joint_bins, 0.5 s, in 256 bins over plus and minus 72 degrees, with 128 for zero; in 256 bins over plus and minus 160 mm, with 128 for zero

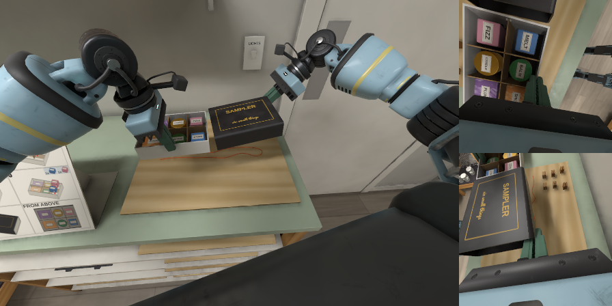R joints 104 52 -76 73 -57 77 -65, 587 -271 1077, 9 69 -72, 99 -11 2, 2. L joints 102 17 -65 92 -94 101 -27, 490 22 1078, 1 -21 -98, -99 15 -4, 2. Torso joints 462. Base. Head -18 47. Camera 154 -24 1379, 65 -21 -73, -31 -95 0

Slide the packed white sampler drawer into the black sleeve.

128 127 128 129 127 127 129 0 128 128 128 128 128 128 128 0 128 128 128 128 128 128
